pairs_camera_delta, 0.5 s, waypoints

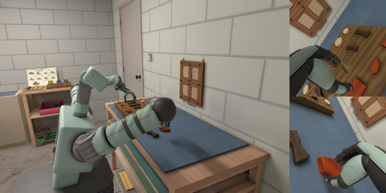R 119 187 1096, 4 96 27, 54 -25 80, 30, tips 13 16 104, 17 58 105, 3 59 105. L -119 39 1471, 3 96 27, -99 7 -14, 50, tips 13 -8 104, 17 -71 106, 3 -71 105. Base. Camera 568, -3 -96 -27

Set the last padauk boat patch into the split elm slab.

R: position x=-100 y=-18 z=+81 rotation rx=+1.4 ry=+33.0 rz=+9.4 grip=-15 thumb thumb_x=+2 thumb_y=+21 thumb_z=-5 index index_x=+0 index_y=-14 index_z=-4 middle middle_x=+0 middle_y=-6 middle_z=-2 | L: position x=+0 y=+0 z=+0 grip=+1 thumb thumb_x=+0 thumb_y=+0 thumb_z=+0 index index_x=+1 index_y=-1 index_z=+0 middle middle_x=+0 middle_y=+0 middle_z=+0 | base forward=+0 left=+0 turn_left=+0.0
